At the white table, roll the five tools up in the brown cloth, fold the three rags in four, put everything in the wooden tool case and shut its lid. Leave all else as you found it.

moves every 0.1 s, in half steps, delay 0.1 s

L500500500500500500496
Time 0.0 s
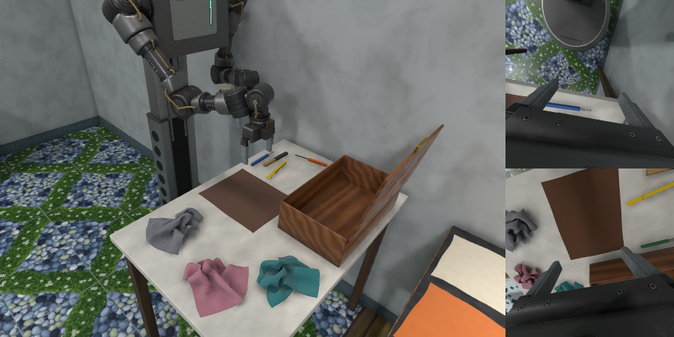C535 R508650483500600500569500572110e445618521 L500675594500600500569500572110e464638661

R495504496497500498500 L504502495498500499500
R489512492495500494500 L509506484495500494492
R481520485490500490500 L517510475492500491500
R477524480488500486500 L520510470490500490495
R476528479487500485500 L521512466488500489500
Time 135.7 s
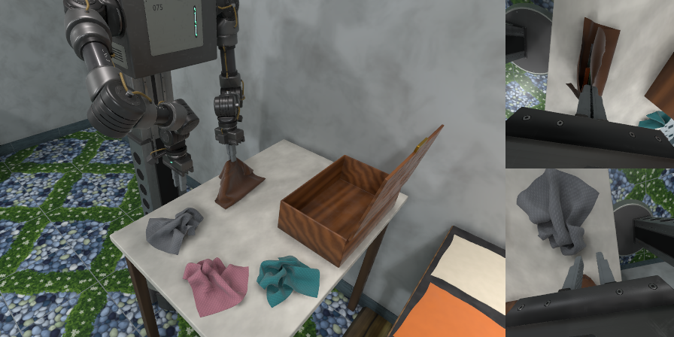C535 R442676470500600500428501570025e424579418 L487672509513598488576483437002e481640590

L530482470495498496500
L534482468495498496500
L534482468
L535484467497500498500
L533486470497500498500
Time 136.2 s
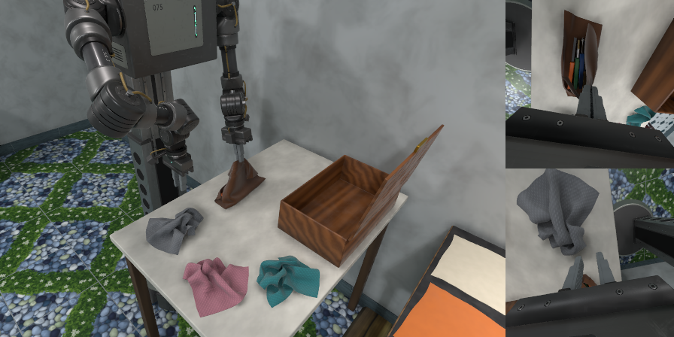C535 R442676470500600499428501570025e424579418 L495667501515598485576479438002e484639582

L531488473496498495500
L524488478
L517492485
L508496493
hold
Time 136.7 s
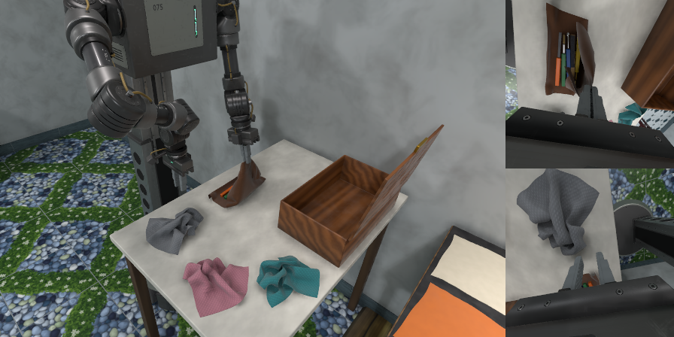C535 R442676470500600499428501570025e424579418 L500665496518597484576476439002e486639578

hold
L500500500
hold
hold
hold
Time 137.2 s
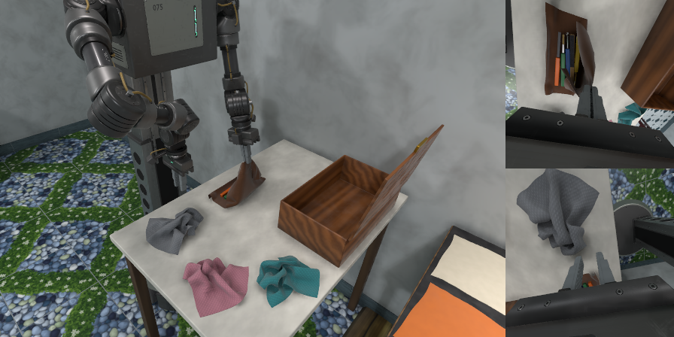C535 R442676470500600499428501570025e424579418 L500665496518597484576476439002e486639578

hold
hold
hold
L513504490498500499500
L528508476
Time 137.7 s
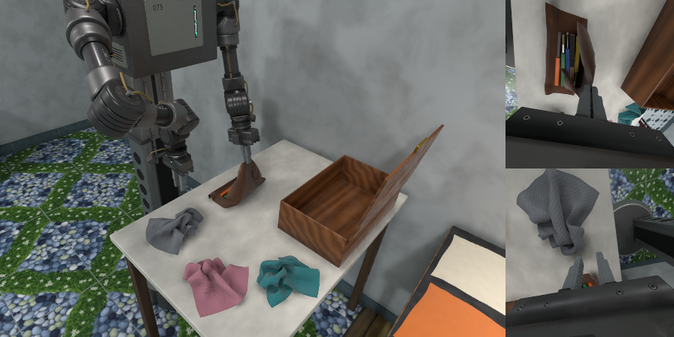C535 R442676470500600499428501570025e424579418 L501665496518597484576476439002e486639578

L541514466497500498500
L544516463
L546518462495500496500
L546520462
L545526464495502496500
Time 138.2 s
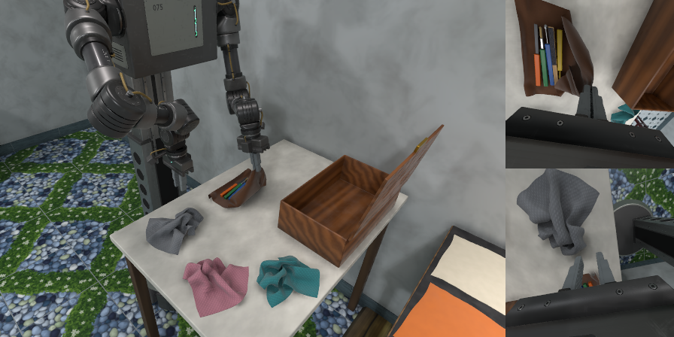C535 R442676470500600499428501570025e424579418 L512669487520596481575473440002e489637571

L542532464494500495500
L542542464495500494500
L541548466495500494500
L539550469494500495500
L535548471494500495500
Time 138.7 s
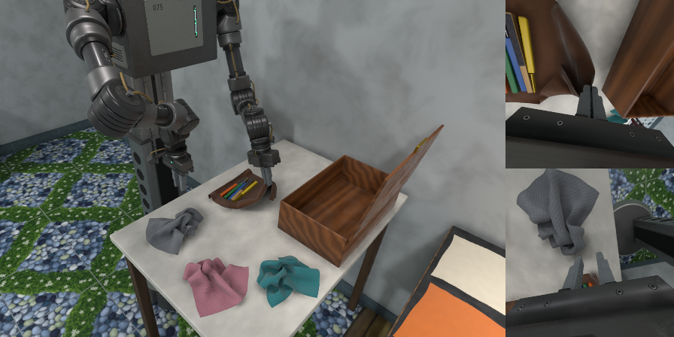C535 R442676470500600499428501570025e424579418 L521678479523595478574468441002e494635567

L528544476495500496500
L526540479495500496500
L522540481495500496500
L521538483
L518536483498500496500
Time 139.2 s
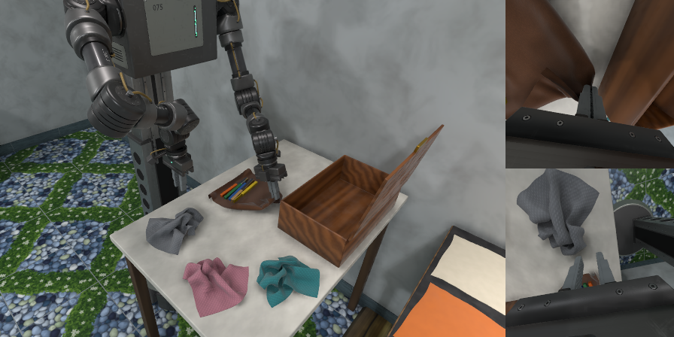C535 R442676470500600499428501570025e424579418 L528689473526593475573464442002e498633563

L514534488
L510534490
L509532494
L506530495
L507524498
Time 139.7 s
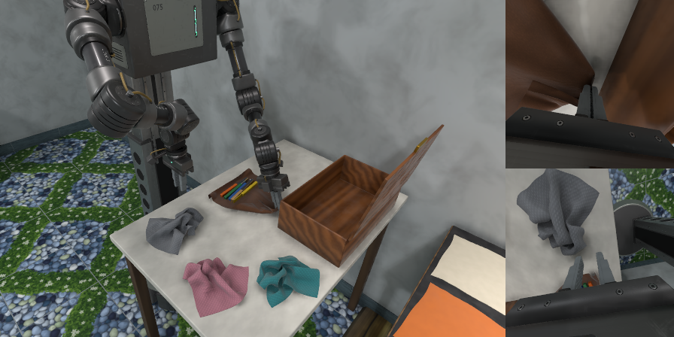C535 R442676470500600499428501570025e424579418 L531698470527593474573463442002e500631559

L503514500
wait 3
L500500500
hold
R503500500 L500500500500500500510
R513502500 L500500500500500500507
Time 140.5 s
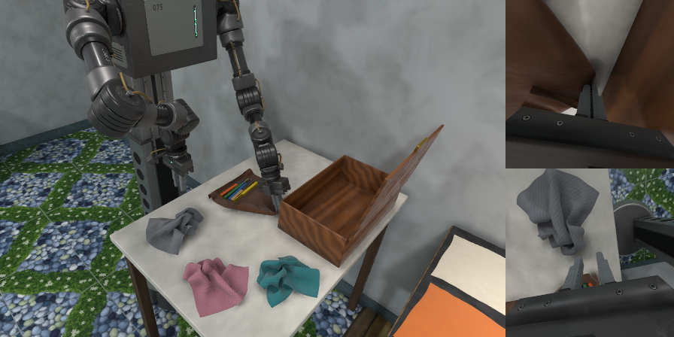C535 R442676470500600500428500570025e424579418 L532700470527593474573463442002e500630558

R524502498 L500500500500500500514
R534504495499498502500
R536504495 L499500502500500500510
R541506496 L498492503
R544506496500498500500 L496482509500500503500
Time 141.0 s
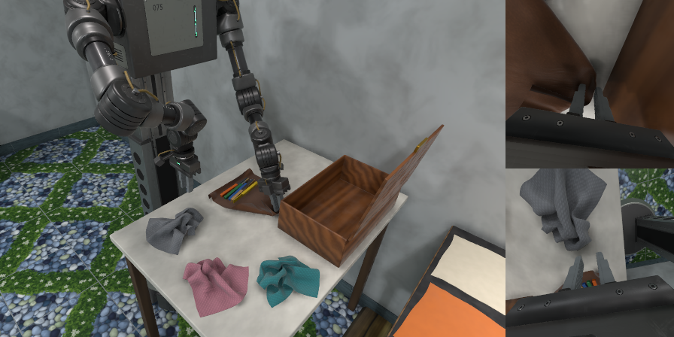C535 R449677469499600499428500569025e427579420 L531700470527593474573463442017e500630558

R546506495500496500500 L493470512504500505500
R548506494499496502500 L491464518505500506500
R550508493 L488462519505502506500
R552508494499498502500 L490468523507500508503
R552508494 L493474522507500508500
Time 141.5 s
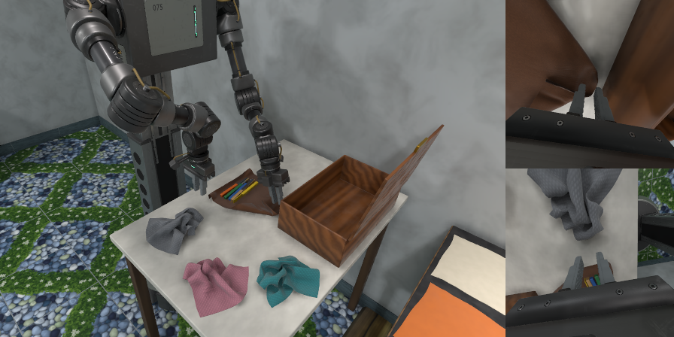C535 R461679467498600499426500567025e433579423 L529693474523594477574467441017e499632561

R552506494497496500500 L492480527508500509504
R550508493 L496484532510500507500
R552508494500496500500e532494524 L499484537510500510500
R552508494500498500500 L503488542510500510500
R550506493499498502500 L505488546512500511500
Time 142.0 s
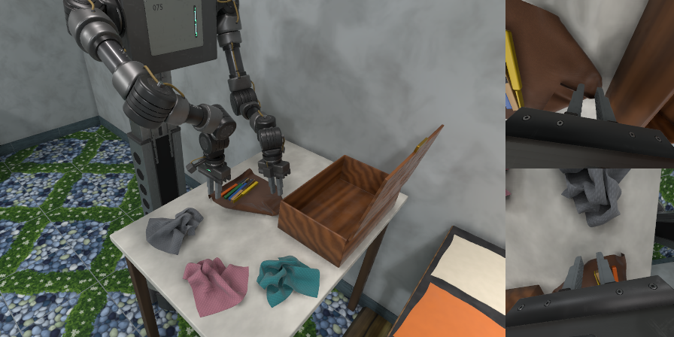C535 R473681466498600498424499565025e440578429 L528688481516597484576478439021e495634563

R546506495499498502500 L508488549512500511500
R545506494497496500500 L506490548512500511503
R542506494 L508490546512500511500
R541506496 L508490546512500511500
R535506497500498500500 L507492543510500510500
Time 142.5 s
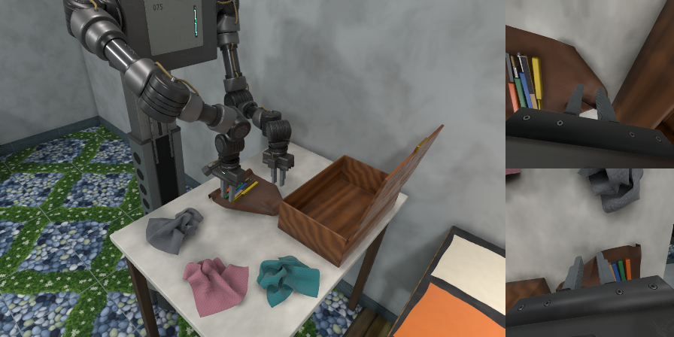C535 R486682464497600496423500564025e448578437 L530685494505600494577492437024e488635564

R532506497 L508494539510500507500
R528504496 L507494533508500506500
R522502497 L505494524506500505500
L500496513
L499498504502500501500
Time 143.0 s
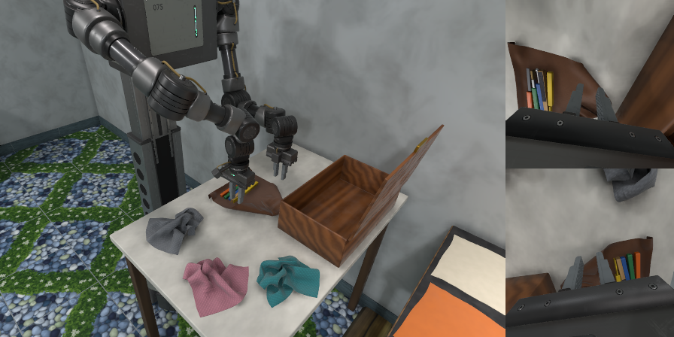C535 R492683464497600497422500563025e451579440 L532684501500600499578499437024e487635564

hold
R500500500 L500500500
hold
R495500506 L494500508
R484502518 L481502518
R473504529 L470502530
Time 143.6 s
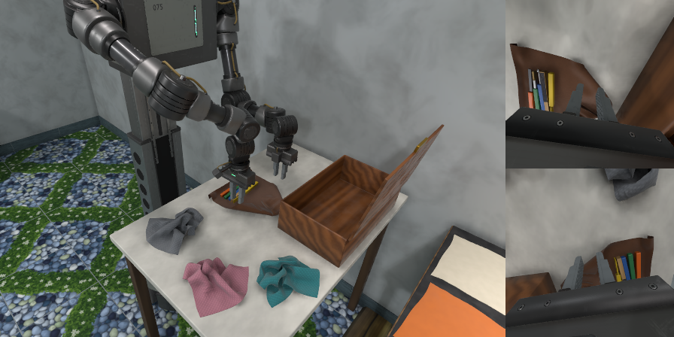C535 R492683464497600497422500563025e451579441 L532684502500600500578500437024e486635564

R466504537 L462502536
R464502541 L457502543
R464504543e500506503 L454504543
R463506545e501508506 L454506543
R464506543 L456506544
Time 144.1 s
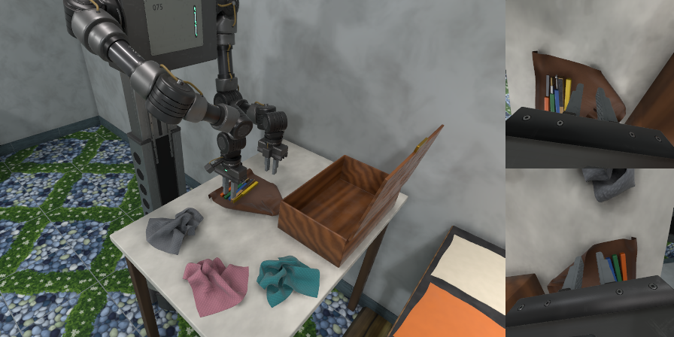C535 R484684473497600496422500563025e450581440 L523684511500600499578499437024e477639572

R463506542 L457506543e464508548
R466506537 L460506540e468506546
R469510534 L462510536
R473512532 L466512535
R474516531 L469516531
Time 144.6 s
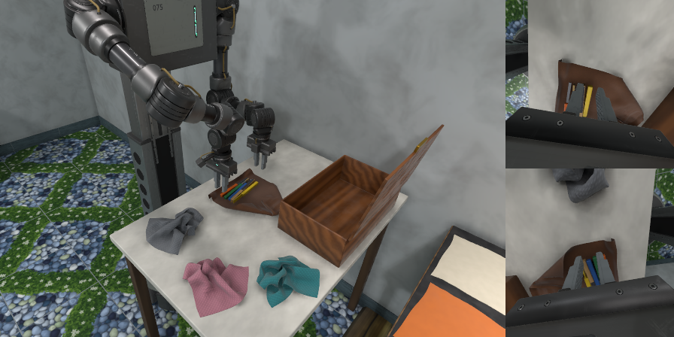C535 R476686482497600496422500563025e449585442 L512686521500600499578499437024e468640583

R475520529 L469520531502502501500
R475524529500502500500 L467522530
R478524526 L468524529500502500500
R477524523500502500500 L472526527500502500500
R480524520501502498500 L475526526
